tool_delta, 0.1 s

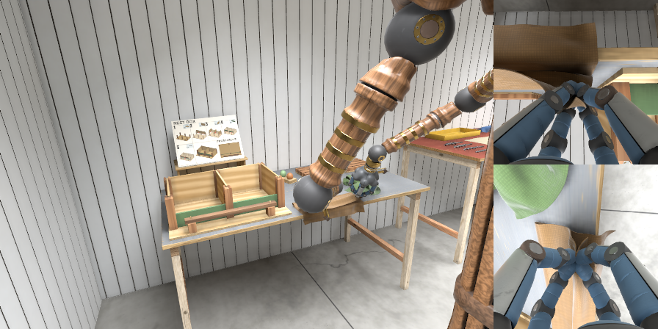R 567 632 1377, -12 91 41, -49 30 -82, 1, tips 0 -12 173, 11 0 172, 0 9 172, -9 -2 171. L 271 631 1284, -23 63 74, -55 55 -63, 0, tips 0 10 181, 10 2 184, -1 -10 184, -12 -2 183. Base. Camera 683, -2 30 96, 100 7 0

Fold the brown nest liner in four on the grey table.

R507507503500500500499t500518487i473500478m499473478r526502480 L508507498502498500500t500464473i446498454m501556455r553503456 B500500500
